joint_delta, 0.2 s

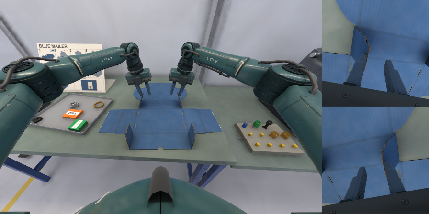R joints 95 17 -90 57 -78 86 -140, 590 -80 89, 0 20 -98, 1 -98 -20, 34. L joints 96 18 -93 59 -76 84 -139, 590 83 89, 1 -21 -98, 0 -98 21, 34. Torso joints 253. Base. Head 0 41. Camera 112 0 408, 75 0 -66, 0 -100 0

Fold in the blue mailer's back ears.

R466504513505507461496501 L467505512509505458498501 B500500500 E500500
